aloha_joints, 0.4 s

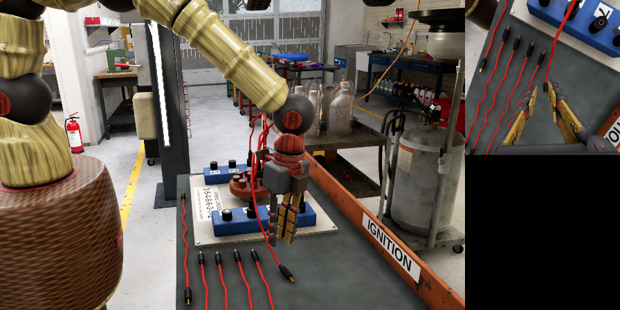R joints 14 13 65 55 2 52 40, 601 -137 109, -9 5 -100, 82 57 -4, 26. Torso joints 336. Base. Camera 479 -814 548, 3 94 -34, 100 -5 -4
[0.250, 0.230, 1.133, 0.962, 0.036, 0.908, 0.691, 0.20, 0.336, 0.000, 0.000, 0.000]

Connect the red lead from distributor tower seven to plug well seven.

[0.283, 0.299, 1.127, 0.920, 0.094, 0.870, 0.703, 0.20, 0.336, 0.000, 0.000, 0.000]
